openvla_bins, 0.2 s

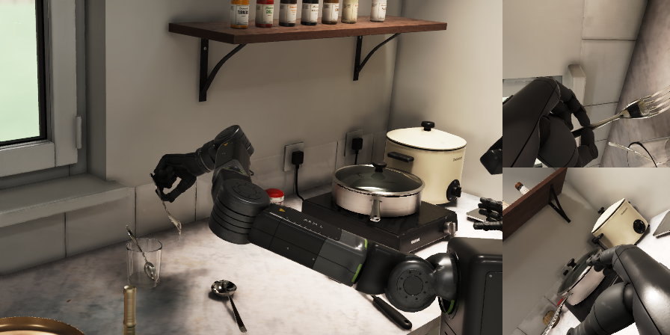R 539 109 1671, -92 -19 34, 39 -42 82, 96, tips 15 -12 123, 21 106 124, 4 106 125, -13 107 122, -28 104 102. L -213 72 1644, -65 74 -15, 54 31 -78, 0, tips 17 -35 107, 19 -52 107, 7 -45 63, -10 -43 56, -22 -42 51. Camera 740, 6 -95 -29

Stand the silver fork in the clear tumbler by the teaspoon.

128 128 128 128 128 128 255 128 128 128 128 128 128 128 128 128 128 128 128 128 128 128 117 117 94 121 102 133 0 128 128 128 128 128 128 128 128 128 128 128 128 128 128 128
